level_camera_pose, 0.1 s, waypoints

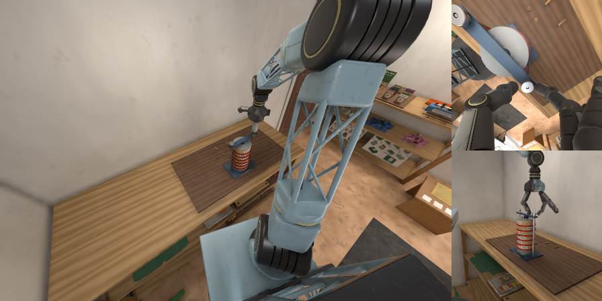R 165 584 679, 0 100 0, 16 0 99, 32, tips 0 -29 176, 30 125 157, 0 26 178, -30 124 158. Head -17 48. Camera 883, 0 74 67, 100 0 0
R541646420500600500516500599032t500500500i500500500m500500500r500500500 E500500

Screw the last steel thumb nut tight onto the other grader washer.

R541646420500600500462500593032t500499499i500498501m500499500r500501499 E498501
